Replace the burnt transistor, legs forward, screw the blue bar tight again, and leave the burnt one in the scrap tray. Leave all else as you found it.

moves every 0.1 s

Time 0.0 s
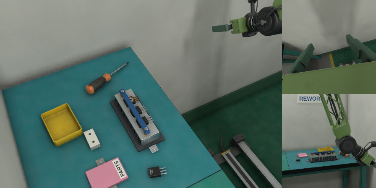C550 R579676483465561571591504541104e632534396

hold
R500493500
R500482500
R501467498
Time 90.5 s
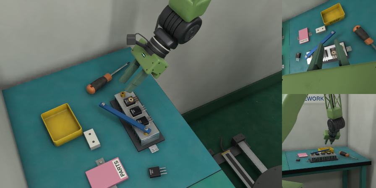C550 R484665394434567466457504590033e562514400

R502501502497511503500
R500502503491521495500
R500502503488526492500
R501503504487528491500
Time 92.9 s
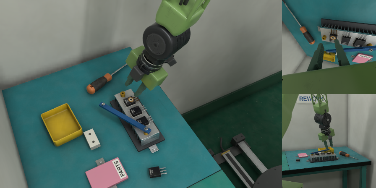C550 R490673399465593509562530427033e561510381

R503508498480516489500
R502506497481519491500
R502503496483524494500
R502502496485527496500
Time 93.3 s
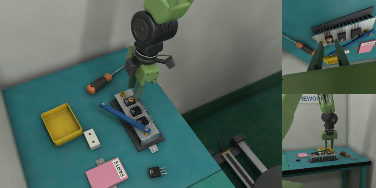C550 R491676397476597492536501407033e559513387

R501502496486528496500
R500502497486528496500
R500501497486528497500
R500500496486528497500
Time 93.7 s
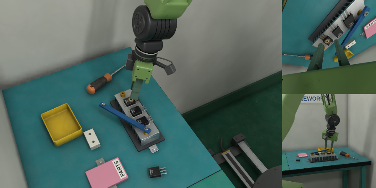C550 R492676396476595482493479402033e559514390

R499501496485528496500
R499501497485528496500
R499501497485528495500
R499500496485528495500
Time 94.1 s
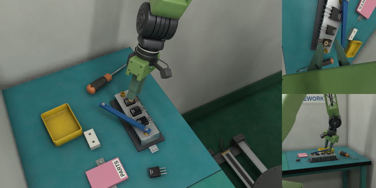C550 R491677394472592472452461421033e558515394

R497500497485527495500
R497499498484527496500
R497500498484527496500
R498500499484527495500
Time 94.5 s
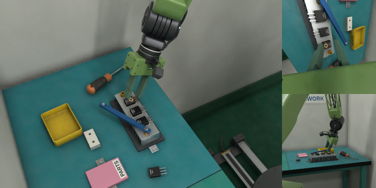C550 R490677393465586463423451459033e557517398

R498499498484527495500
R497499499483527495500
R497499500483526495500
R497500501483526494500
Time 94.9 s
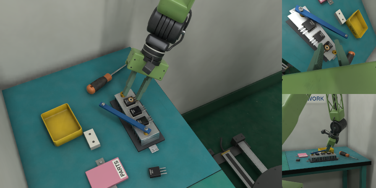C550 R489676393456579458412454506033e557519402

R497500500483526494500
R496500500483526495500
R497500501482526495500
R497500502482526495500
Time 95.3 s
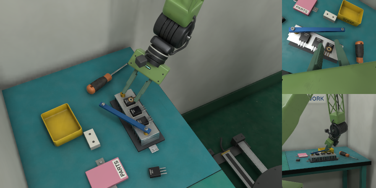C550 R487676393446572458420469551033e556521405

R497500503482526495500
R497500502483526496500
R498500502483525496500
R498501502485521496500
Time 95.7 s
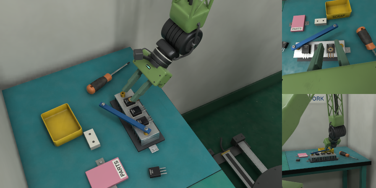C550 R486676394435566463444492583033e554522406

R499501502489515497500
R499500501494509499500
hold
hold
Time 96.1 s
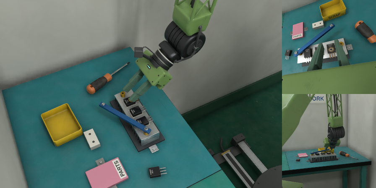C550 R486676394432564465454500589033e553523406

R500500500500500500500
hold
R500504500
R500510500
R500514500
R500513500
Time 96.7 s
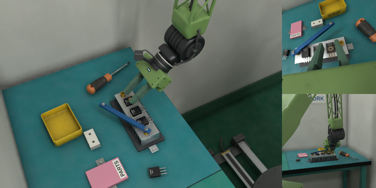C550 R486680394432564465454500589033e550526407

R500510500
R500505500
R501501500500500500485
hold
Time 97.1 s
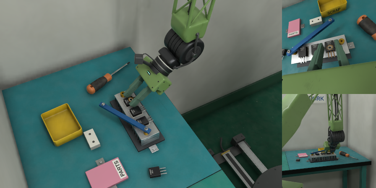C550 R486682394432564465454500589030e548528408

hold
R500500500
hold
hold
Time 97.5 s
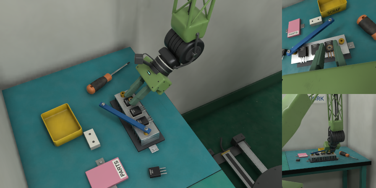C550 R486682395432564465454500589025e548528408

R500500500500500500490
hold
R500498500
R500494500
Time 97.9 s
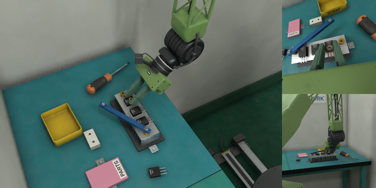C550 R486682395432564465454500589025e549528408

R500489500
R500484500
R500482500
R500483500
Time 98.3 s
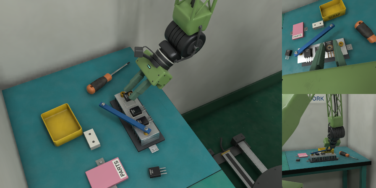C550 R486675395432564465454500589025e553523406

R500488500
hold
hold
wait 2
R492498498
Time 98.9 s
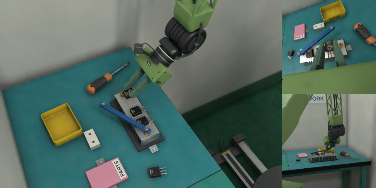C550 R486673395432564465454500589025e556521405

R483497495
R471498490
R461499487
R455500486
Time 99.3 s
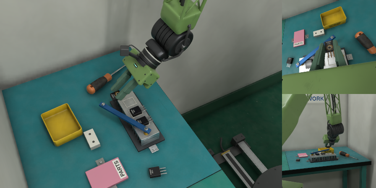C550 R474672391432564465454500589025e552522400

R455500486
R455500486
R455499485
R455500485
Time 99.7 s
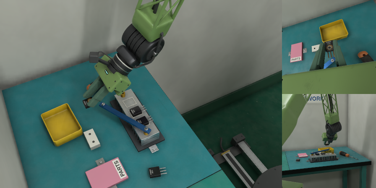C550 R454672384432565465454500589025e544527393

R454500485
R455500486
R460501488
R471509491
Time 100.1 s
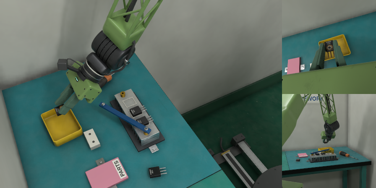C550 R435672378432565465454500589025e537533387

R483517495
R493519499
R498516500
R501509500
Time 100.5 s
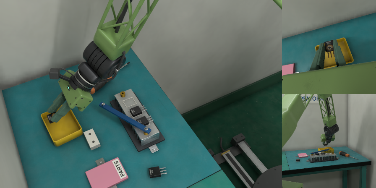C550 R430680377432564465454500589025e531539387

hold
R501499500
hold
R500502500
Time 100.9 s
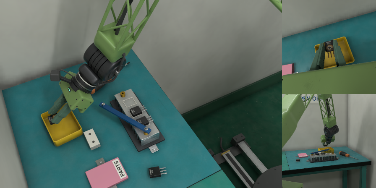C550 R430681377432564465454500589025e530540387

R500507500
R499514500
R499518500
R500519501
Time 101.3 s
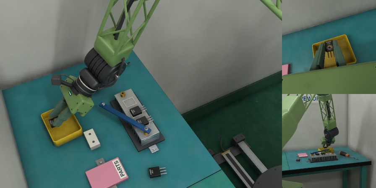C550 R430686377432564465454500589025e528544387

R500518501
R500515501
R500509500
R500503500500500500510
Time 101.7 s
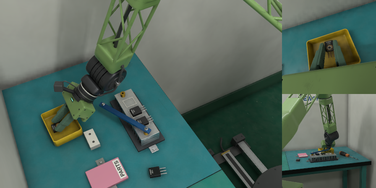C550 R430692377432564465454500589025e524548388

hold
R500500500
hold
hold
hold
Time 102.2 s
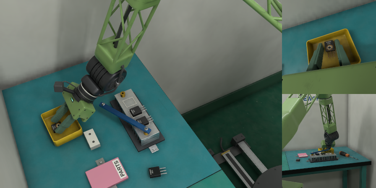C550 R430692377432564465454500589035e524548388

R500489500
R500476500500500500505
R501462500
R503459498501498500500
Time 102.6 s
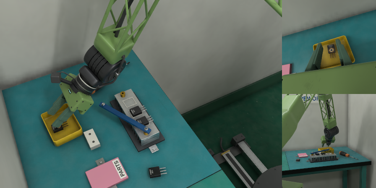C550 R430680377432564465454500589040e529541387

R513471493506487502500
R523489488510477503500
R528500486512472504500
R530500485513471504500
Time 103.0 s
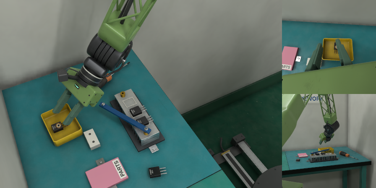C550 R440675372442567454428484567040e536534387

R530501485513471504500
R530502485513471504500
R530501485512471504500
R530501485512470503500
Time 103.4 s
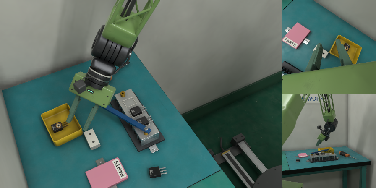C550 R453675365460574446409469527040e539531386

R530502486513470503500
R530502486513471504500
R530501486513471504500
R530501486513471504500
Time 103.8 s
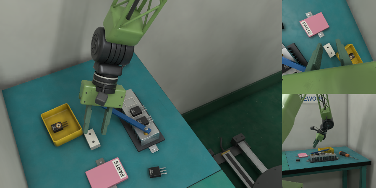C550 R467675359478583448410463479040e542527382

R530501486513471504500
R530501486513471503500
R530500487513471503500
R530500487513472504500
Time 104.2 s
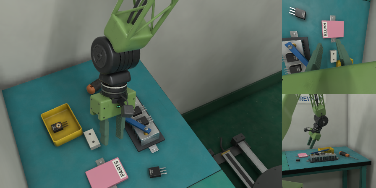C550 R480676354493591459431466436040e546522373

R529501487513472504500
R529501487513471504500
R529500487513471504500
R529500487513472503500
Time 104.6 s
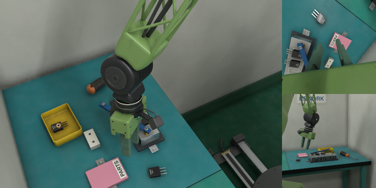C550 R493676348501597477468478408040e551516363

R528500487513472503500
R528501488513472504500
R524503489512473504500
R519506491511477503500
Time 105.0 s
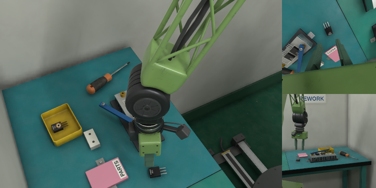C550 R504677343501600496509496400040e557512351

R513515495507486502500
R508522497
R503523499
R501519499
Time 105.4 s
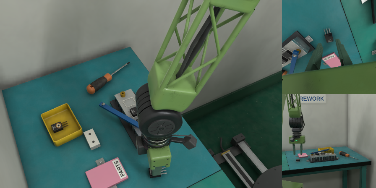C550 R507686342500600500517500401040e553515347

R501510500
R500503500
hold
hold
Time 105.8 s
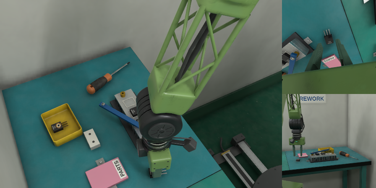C550 R507687342500600500517500401040e551517347

R500506500
R500511500
R500515500
R500515500
